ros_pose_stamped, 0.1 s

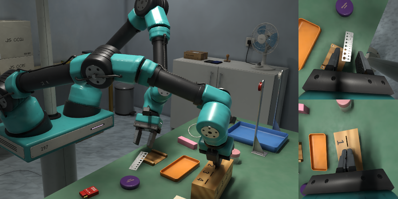R 794 56 92, -7 50 -86, 99 14 0, 1. L 504 31 68, 16 -59 -79, -97 -25 0, 44. Camera 1127 -753 560, -58 76 -31, 79 61 2
right_pose: {position: {x: 0.7936, y: 0.0555, z: 0.0923}, orientation: {x: -0.633, y: -0.729, z: -0.171, w: 0.198}}
right_gripper: {position: 0.0010}
left_pose: {position: {x: 0.5040, y: 0.0312, z: 0.0678}, orientation: {x: 0.748, y: -0.579, z: 0.257, w: 0.198}}
left_gripper: {position: 0.0441}

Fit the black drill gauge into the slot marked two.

right_pose: {position: {x: 0.7937, y: 0.0547, z: 0.0889}, orientation: {x: -0.633, y: -0.729, z: -0.171, w: 0.198}}
right_gripper: {position: 0.0000}
left_pose: {position: {x: 0.5041, y: 0.0311, z: 0.0678}, orientation: {x: 0.748, y: -0.579, z: 0.257, w: 0.198}}
